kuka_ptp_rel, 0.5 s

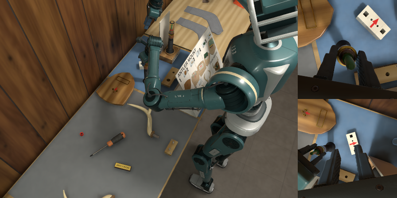R joints 114 13 -118 66 -62 60 8, 617 -41 326, 28 22 -93, 61 -79 0, 25. L joints 60 21 -64 88 -132 86 40, 553 56 163, 34 -11 -93, -30 -95 0, 32. Torso joints 491. Base. Camera -32 837 1187, 34 -47 -82, -82 -58 -1

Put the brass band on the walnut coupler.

L: PTP_REL {A1 -0.10, A2 0.03, A3 -0.10, A4 -0.03, A5 -0.16, A6 -0.16, A7 0.01}
L: GRIP(48.0)
